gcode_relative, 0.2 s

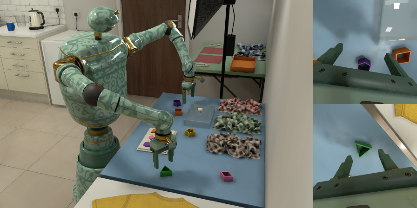R 600 -241 848, 0 1 -100, -37 -93 -1, 68. L 394 438 840, 0 0 -100, 0 -100 0, 110. Base. Camera 1145 -1174 1638, -47 77 -43, 86 52 -2

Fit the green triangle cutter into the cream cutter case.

T1 G91 G1 X2.4 Y-0.5 Z-12.2 A0.1 B-0.4 C-0.5 S65.2
